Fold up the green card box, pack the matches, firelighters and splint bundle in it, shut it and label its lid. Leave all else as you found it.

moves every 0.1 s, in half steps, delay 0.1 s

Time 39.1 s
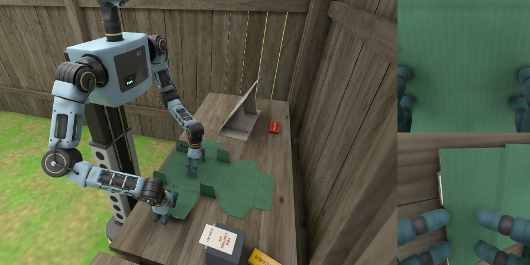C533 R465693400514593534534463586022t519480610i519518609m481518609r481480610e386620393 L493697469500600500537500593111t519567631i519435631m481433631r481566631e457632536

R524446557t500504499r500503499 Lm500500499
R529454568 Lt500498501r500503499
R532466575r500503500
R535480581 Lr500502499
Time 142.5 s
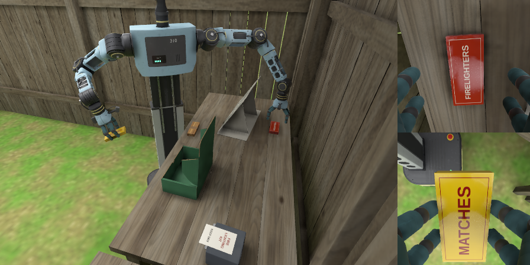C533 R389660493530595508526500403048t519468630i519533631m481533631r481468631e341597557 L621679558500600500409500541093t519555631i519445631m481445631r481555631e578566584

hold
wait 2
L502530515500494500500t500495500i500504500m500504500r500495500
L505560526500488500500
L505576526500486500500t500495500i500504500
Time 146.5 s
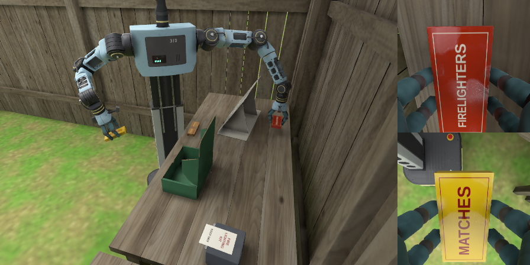C533 R389660493530595508526500403048t519468630i519533631m481533631r481468631e341597557 L618680551500600500406500535052t519531631i519463631m481464631r481532631e579567582

L451476357
L450476356
L448476360
L443476365
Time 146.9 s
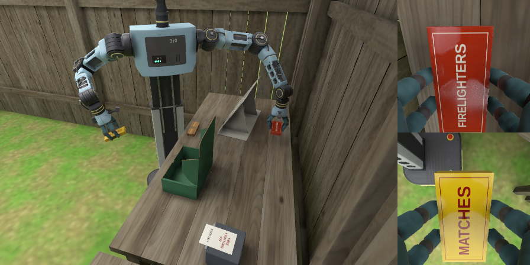C533 R389660493530595508526500403048t519468630i519533631m481533631r481468631e341597557 L611677529500600500406500535052t519531631i519463631m481464631r481532631e579571578

L436478377498504499500
L426478391498508499500
L410478412498512499500
L394480430498516501500
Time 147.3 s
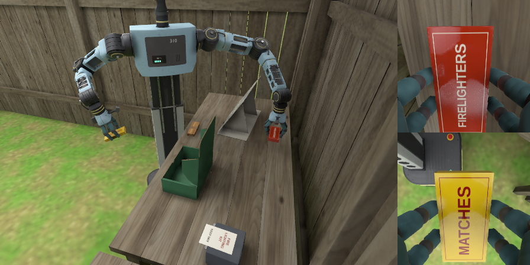C533 R389660493530595508526500403048t519468630i519533631m481533631r481468631e341597557 L600674509500600500407500537052t519531631i519463631m481464631r481532631e579576570

L380480453498520501500
L367482473497524503500
L358484489497528503500
L352486502499532504500e501496498
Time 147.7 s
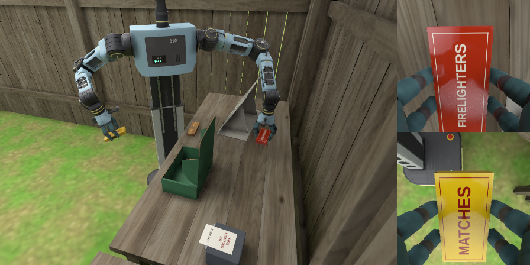C533 R389660493530595508526500403048t519468630i519533631m481533631r481468631e341597557 L581671501499600499412500547052t519531631i519463631m481464631r481532631e579577568

L349486514499536504500
L351486522497540503500
L352488533497544505500
L354490542497546505500
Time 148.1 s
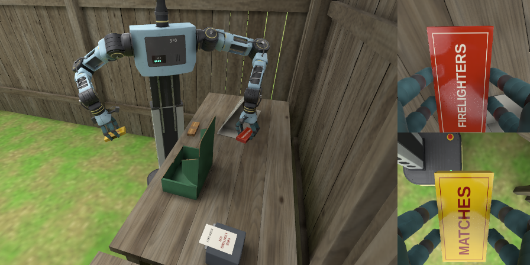C533 R389660493530595508526500403048t519468630i519533631m481533631r481468631e341596557 L558669503498600498423500564052t519531631i519463631m481464631r481532631e579577567

L355492548498550506500
L356492552497550505500
L355492554497552505500
L354490556497552505500e490534468
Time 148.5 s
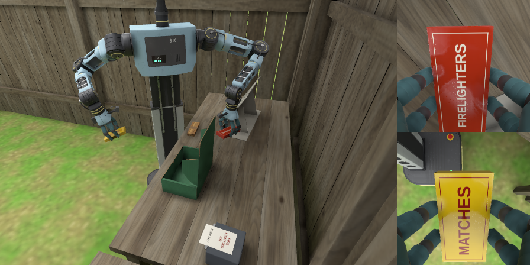C533 R389660493530595508526500403048t519468630i519533631m481533631r481468631e341596557 L535668510495600497443500582052t519531631i519463631m481464631r481532631e579579567

L356490557497552505500
L366490553498550506500
L403492538499536504500
L444496522
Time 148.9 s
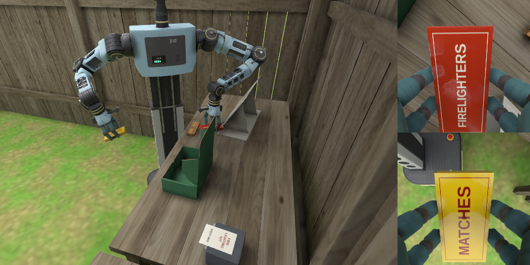C533 R389660493530595508526500403048t519468630i519533631m481533631r481468631e341597557 L515667517493600497465500594052t519531631i519463631m481464631r481532631e577585561

hold
hold
hold
hold
hold
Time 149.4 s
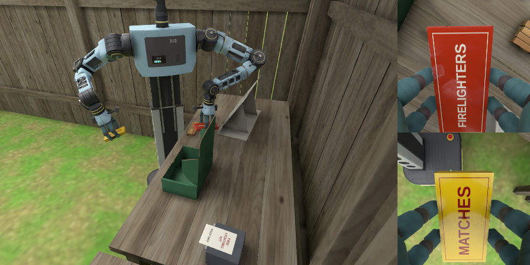C533 R389660493530595508526500403048t519468630i519533631m481533631r481468631e341597557 L508667520492600498473500596052t519531631i519463631m481464631r481532631e575589559

hold
hold
L501500502
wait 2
B501498502
B502494509
B504487519
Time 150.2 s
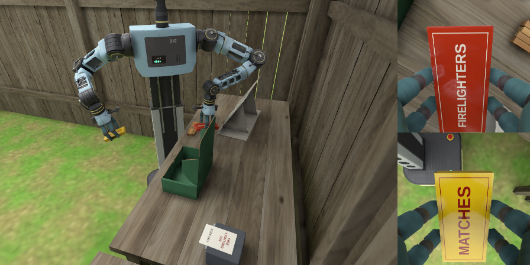C533 R389660492530595508526500403048t519468630i519533631m481533631r481468631e341597557 L508667520492600498473500596052t519531631i519463631m481464631r481532631e575588559

L498498499 B507480529
B510474538
Rt500511499i500480495m500480495r500519496 B513468547
B515463555
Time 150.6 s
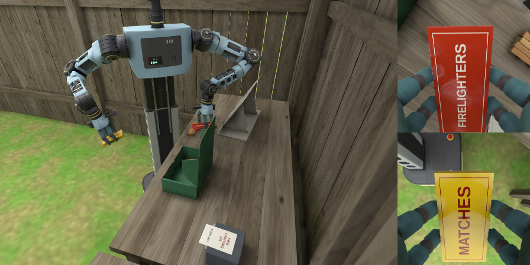C533 R388660481529595511535500406048t519468630i519533631m481533631r481468631e336597543 L505667520492600497464500593052t519531631i519463631m481464631r481532631e569588564

B517459561
B519455567
B520451573
B521449577
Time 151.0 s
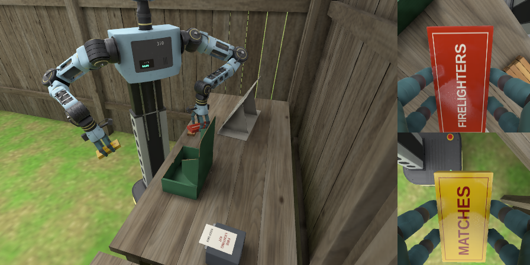C533 R391660458526595516553500415048t519468631i519532631m481532631r481468631e328597511 L497667519493600495446500584052t519531631i519463631m481464631r481532631e553588574

B522447579
B523447580
B523447580
B523447578
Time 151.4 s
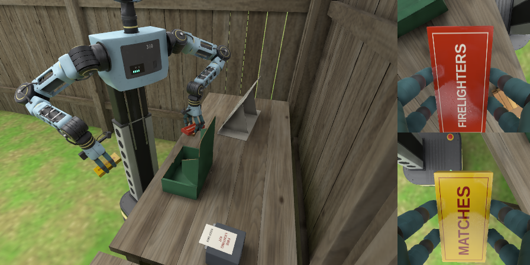C533 R400660430522595522572500430048t519468631i519532631m481532631r481468631e326597467 L489667515494600494428500569051t519531631i519463631m481464631r481532631e530588582

B522449576
B520452573
B519455568
B517458561
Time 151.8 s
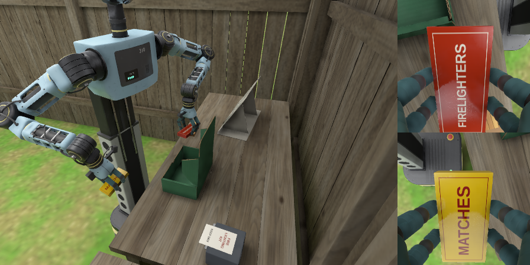C533 R415660406516595527586500448048t519468631i519532631m481532631r481468631e335597425 L482667509495600493414500551051t519531631i519463631m481464631r481532631e506588584

B515463554
B512469546
B510475538
B507481529
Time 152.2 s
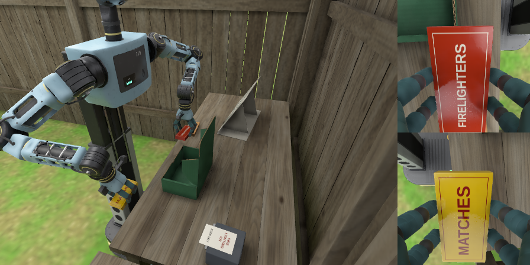C533 R427660394512595529592500461048t519468631i519532631m481532631r481468631e347597397 L479667505497600492408500538051t519531631i519463631m481464631r481532631e489588582

B505487519
B502494509
hold
hold
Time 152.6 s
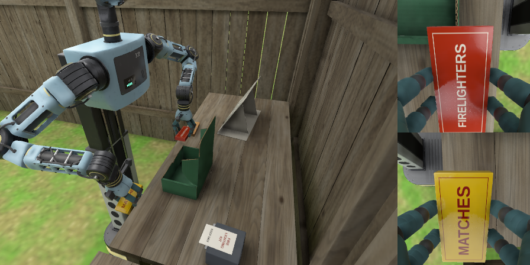C533 R433660389510595529594500467048t519468631i519532631m481532631r481468631e353597387 L477667503497600492405500532051t519531631i519463631m481464631r481532631e483588581

hold
hold
hold
R519502536498500501500
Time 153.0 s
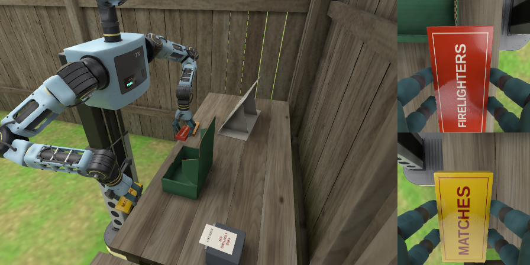C533 R433660390510595529594500467048t519468631i519532631m481532631r481468631e352597387 L477667504497600492405500532051t519531631i519463631m481464631r481532631e483588581

R539502575496500501500
R555502608494500502500
R562502618492500503500
R564504622492500503500e582566486
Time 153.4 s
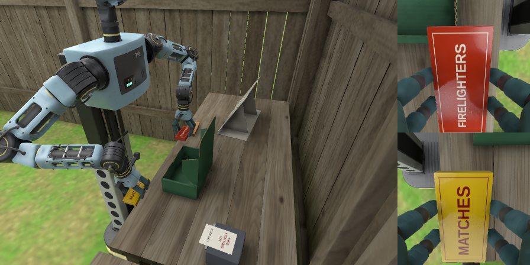C533 R437661398509596527594500467048t519468631i519532631m481532631r481468631e356599384 L477667504497600492405500532051t519531631i519463631m481464631r481532631e483588581

R566504621492500501500e591582506
R568504622492500501500e601594528
R572504621492500501500e609596546
R574504620490500501500e619592562
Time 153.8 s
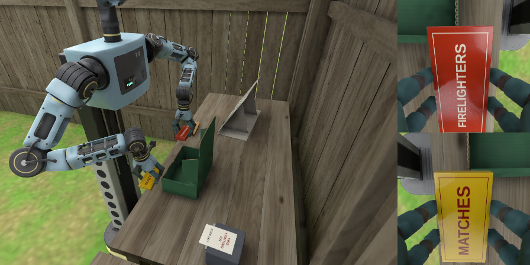C533 R449662419507597522594500467048t519468631i519532631m481532631r481468631e370611384 L477667504497600492405500532051t519531631i519463631m481464631r481532631e483588581

R578504619488500502500e623582573
R579504616488498502500e626568583
R580504614489498504500
R580506614489498504500
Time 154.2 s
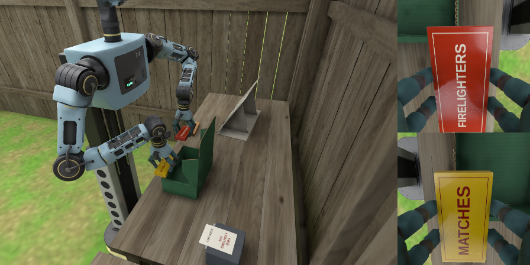C533 R460663435506598516594500466048t519468631i519532631m481532631r481468631e389625395 L477667504497600492405500532051t519531631i519463631m481464631r481532631e483588581

R582508607486500503500
R589512583480500505500
R591514553477500506500
R569512527480500505500
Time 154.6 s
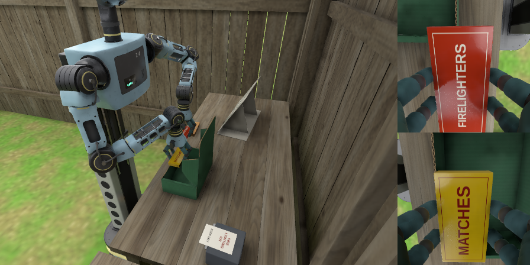C533 R475666453502600507594500467048t519468631i519532631m481532631r481468631e409630409 L477667504497600492405500532051t519531631i519463631m481464631r481532631e483588581

hold
R513502502
hold
Lt500488498i500521496
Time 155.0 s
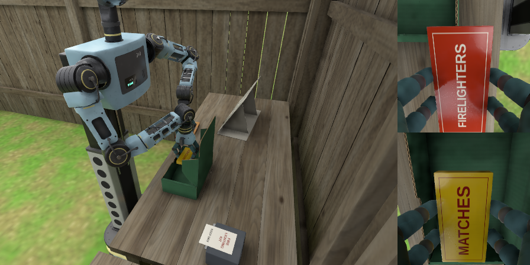C533 R482667455500600500594500467048t519468631i519532631m481532631r481468631e420629415 L477667504497600492405500532051t519531631i519463631m481464631r481532631e483588581

hold
hold
Rt500512497i500481496
R497500497
hold
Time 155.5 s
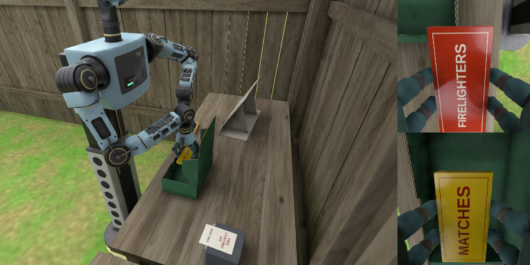C533 R482667455500600500594500467048t519468631i519532631m481532631r481468631e420629415 L477667504497600492405500532051t519531631i519463631m481464631r481532631e483588581

hold
hold
hold
R501534497
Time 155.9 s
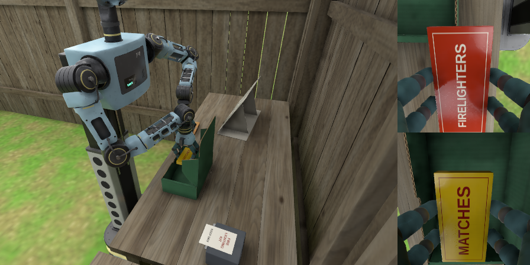C533 R482667455500600500594500467048t519468630i519532631m481532631r481468631e419629415 L477667504497600492405500532051t519531631i519463631m481464631r481532631e483588581

R503570497
R504600494
R506610494
R506606494
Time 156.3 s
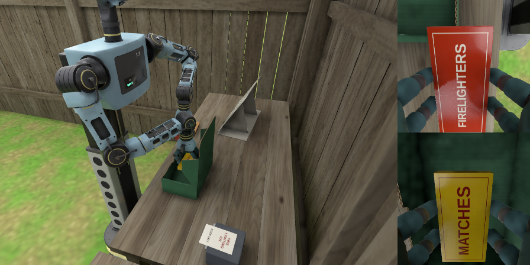C533 R483678455500600500594500467048t519468630i519532631m481532631r481468631e419630415 L477667504497600492405500532051t519531631i519463631m481464631r481532631e483588581

R505598496
R501578497
R499556498
R497532497
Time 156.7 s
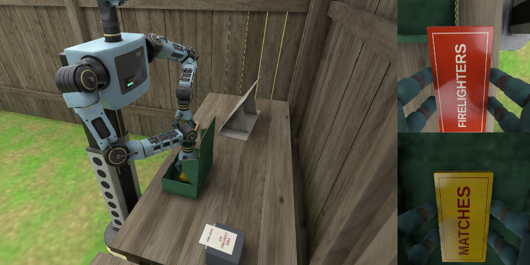C533 R484693454500600500594500467048t519468630i519532631m481532631r481468631e418630416 L477667504497600492405500532051t519531631i519463631m481464631r481532631e483588581

hold
hold
R497502499
hold
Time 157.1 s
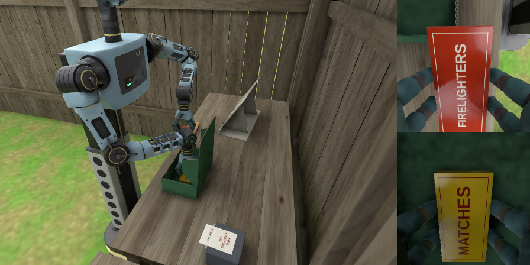C533 R484696454500600500594500467048t519468630i519532631m481532631r481468631e418630416 L477667504497600492405500532051t519531631i519463631m481464631r481532631e483588581

hold
Rt500509499i500485497m500485497r500515497
R497496499t500503499i500495499m500495499r500505499 L497498497
R497494499t500499500i500501500m500501500r500499500 L498498494
R497486499t500497500i500503500m500503500r500497500
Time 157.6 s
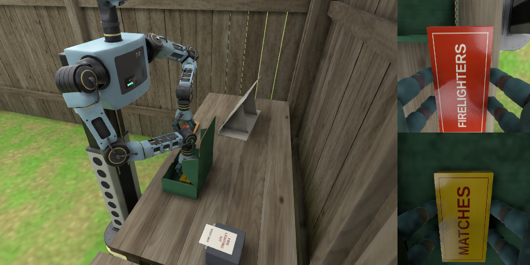C533 R484696454500600500594500467050t519467630i519533631m481533631r481467631e418630416 L477667504497600492405500532051t519531631i519463631m481464631r481532631e483588581

R494450500t500495500i500505500m500505500r500495500 L498498494
R488408502t500483500i500517500m500517500r500483500
R478382499504500499500t500480500i500519500m500520500r500480500e488500477 L496498495
R466378493512500498500t500485500i500515500m500516500r500484500 L496498495
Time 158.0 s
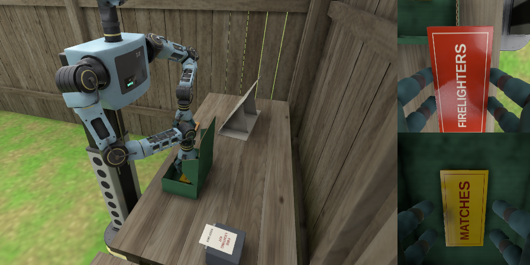C533 R483687454501600500594500467069t519457631i519542631m481542631r481458631e417630415 L477667503497600492405500532051t519531631i519463631m481464631r481532631e483589580

R437406478527500493500t500494500m500508500r500492500 L498498494
R410436461542500487500 L497498486
R393456438547500483500 L497498448502500499500
R391460419545500484500 L494498405504500499500
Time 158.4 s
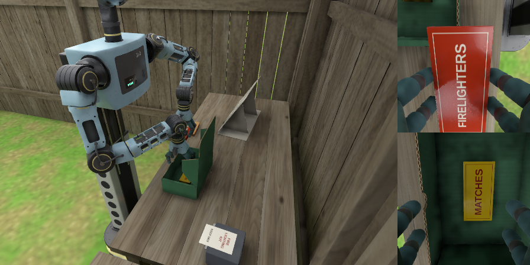C533 R474673451505599516594500466090t519446631i519553631m481554631r481446631e408630408 L477667502497600492405500532051t519531631i519463631m481464631r481532631e484589580

R400456402538498487500 L494498369506500498500
R410450389532498489500 L495498353505500496500
R417446383526498491500 L502498349505500496500e540556342
R419442382523500492500 L507498351505502496500e531540339
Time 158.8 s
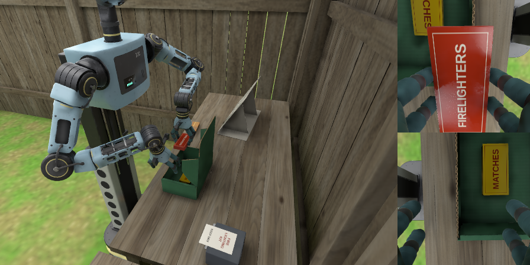C533 R459666436512592536594500467090t519447631i519553631m481554631r481446631e383622392 L477667482498600495405499532051t519531631i519463631m481464631r481532631e491599563

R419442384523498492500e387378438 L521496353507502495500e522524340
R420440386521498493500e392384470 L530496362507502495500e511512350
R422442385520498491500e400404505 L527496402505500496500e505504392
R425444389520500491500e413434535 L517496445
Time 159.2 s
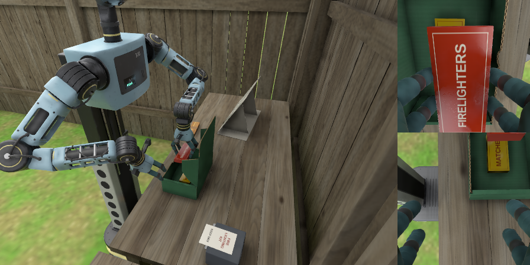C533 R446657418516586548594501467090t519447631i519553631m481554631r481446631e364604381 L481667459499600500406499533051t519531631i519463631m481464631r481532631e495605537

R444460418e442468539
hold
L501498502
R494496496
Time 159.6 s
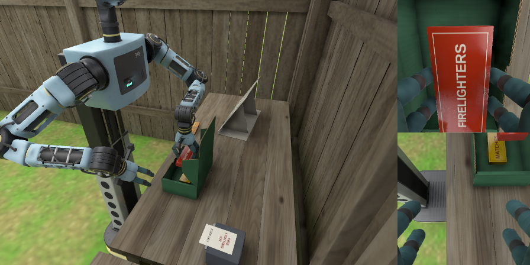C533 R438651405519582554594500467090t519447631i519553631m481554631r481446631e353597387 L482667455500600500406500533051t519531631i519463631m481464631r481532631e495605530

hold
hold
hold
R499498503500500500500
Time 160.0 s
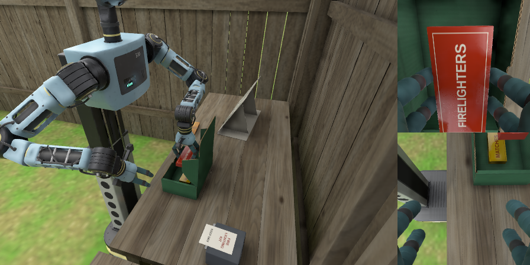C533 R438651405519582554594500467090t519447631i519553631m481554631r481446631e352597387 L482667455500600500406500533051t519531631i519463631m481464631r481532631e495605530

L499498504
L500500506
hold
hold
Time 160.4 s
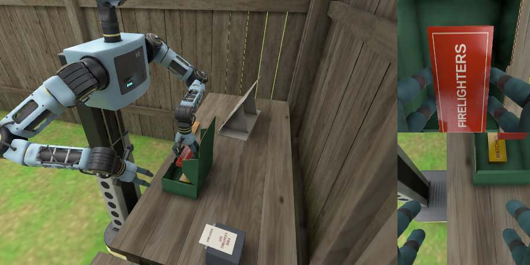C533 R438651405519582554594500467090t519447631i519553631m481554631r481446631e352597387 L482667455500600500406500533051t519531631i519463631m481464631r481532631e495605530

hold
L499498503
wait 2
L503540501
L508584499
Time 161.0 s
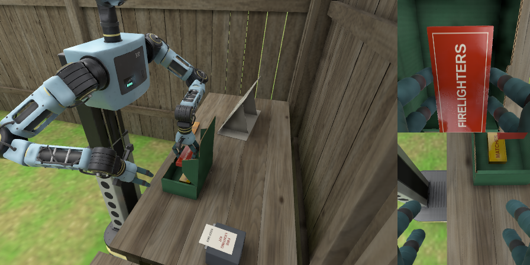C533 R438651405519582554594500467090t519447631i519553631m481554631r481446631e352597387 L482667455500600500406500533051t519531631i519463631m481464631r481532631e495605530

L511616500
L510620499
L507600502
L503574501
